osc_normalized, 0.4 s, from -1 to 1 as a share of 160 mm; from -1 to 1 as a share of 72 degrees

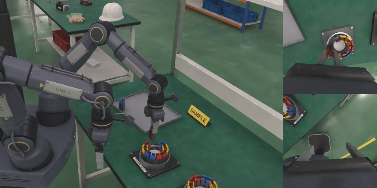R 361 -262 266, 0 0 -100, 0 -100 0, 110. L 534 57 141, 0 1 -100, 30 -95 -1, 23. Base. Camera 501 -1064 980, -2 86 -51, 100 5 4

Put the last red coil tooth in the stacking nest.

[0.000, 0.000, 0.000, 0.000, 0.000, 0.000, -1.00, -0.005, -0.019, -0.009, -0.003, -0.001, 0.011, 1.00, 0.000, 0.000, 0.000]
